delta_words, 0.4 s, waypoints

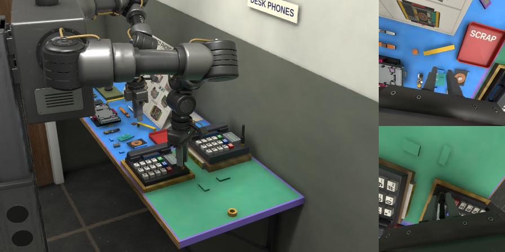R -27 818 1360, 0 100 0, -44 0 -90, 21. L -199 804 1662, 0 100 0, 48 0 -88, 24. Base. Camera 881, 0 45 89, 100 0 0

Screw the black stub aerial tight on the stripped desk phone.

R right 0 ccw 56 L right 0 B500500500
